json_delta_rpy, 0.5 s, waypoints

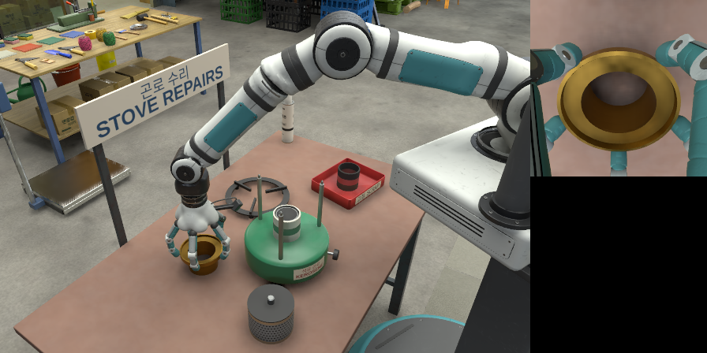R 455 520 716, 0 -1 -100, -29 96 -1, 107, tips 0 -61 147, 58 -19 147, 36 49 147, -36 50 147, -58 -19 147. Base. Camera -316 791 1476, 71 -42 -56, -52 -85 -2

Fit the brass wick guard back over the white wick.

{"arm": {"position": {"x": -0.3, "y": 0.6, "z": 12.1}, "grip": 0.55, "thumb": {"thumb_x": 0.0, "thumb_y": 12.8, "thumb_z": -1.2}, "index": {"index_x": -24.0, "index_y": 8.1, "index_z": -3.7}, "middle": {"middle_x": -15.5, "middle_y": -21.5, "middle_z": -4.6}, "ring": {"ring_x": 16.2, "ring_y": -21.8, "ring_z": -4.6}, "little": {"little_x": 25.3, "little_y": 8.0, "little_z": -4.5}}}
